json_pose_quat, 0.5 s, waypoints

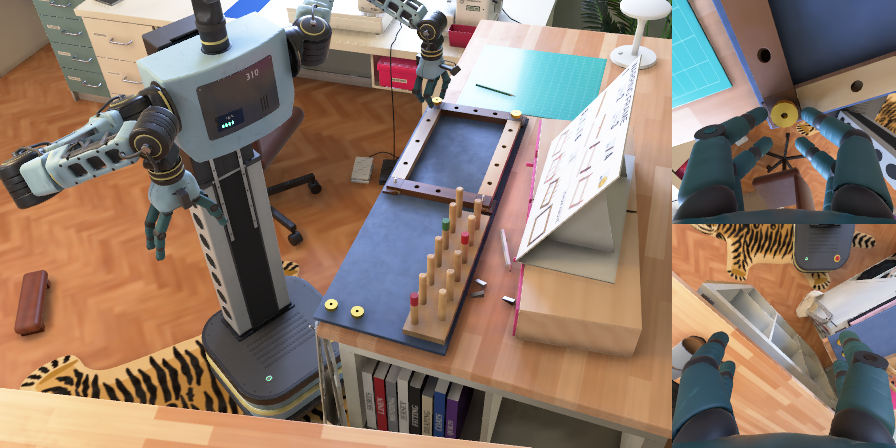R 401 -300 1218, 0 0 -100, 0 100 0, 112, tips 19 -66 131, 19 66 131, -19 66 131, -19 -66 131. L 132 584 971, 0 0 -100, 17 -99 0, 34, tips 19 25 131, 19 -25 131, -19 -21 130, -19 21 130. Base. Camera 1314 -574 2049, -61 40 -69, 62 78 -9
{"right": {"position": [0.401, -0.300, 1.218], "rotation": [0.001, 0.000, -1.000, 0.001], "gripper": 0.112, "thumb": [0.019, -0.066, 0.131], "index": [0.019, 0.066, 0.131], "middle": [-0.019, 0.066, 0.131], "ring": [-0.019, -0.066, 0.131]}, "left": {"position": [0.132, 0.584, 0.971], "rotation": [0.000, 0.996, 0.084, 0.002], "gripper": 0.034, "thumb": [0.019, 0.025, 0.131], "index": [0.019, -0.025, 0.131], "middle": [-0.019, -0.021, 0.130], "ring": [-0.019, 0.021, 0.130]}, "base": [0.000, 0.000, 0.000]}

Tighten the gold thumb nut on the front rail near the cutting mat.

{"left": {"position": [0.150, 0.569, 0.971], "rotation": [-0.001, 0.716, 0.698, 0.003], "middle": [-0.019, -0.024, 0.131], "ring": [-0.019, 0.025, 0.131]}, "base": [0.000, 0.001, 0.000]}
